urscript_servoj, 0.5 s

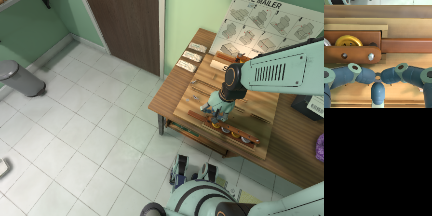R joints -14 5 130 -5 35 -31, 317 80 69, 0 0 -100, 66 75 0, 10, tips 0 -13 133, 11 6 133, -11 6 133. Torso joints 169. Base. Camera 37 228 615, 39 12 -91, 29 -96 0
servoj([-0.2380, 0.0890, 2.2663, -0.0856, 0.6042, -0.5410])
rq_move(237)
set_thumb([0.000, -0.013, 0.133])
set_index([0.011, 0.006, 0.133])
set_middle([-0.011, 0.006, 0.133])
set_torso([0.169])
set_base([0.000, 0.000, 0.0000])

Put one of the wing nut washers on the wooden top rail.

servoj([-0.2510, -0.0039, 2.3248, -0.0842, 0.6436, -0.5313])
rq_move(255)
set_thumb([0.000, -0.004, 0.126])
set_index([-0.001, 0.000, 0.123])
set_middle([0.001, -0.001, 0.123])
set_base([0.000, 0.000, 0.0006])
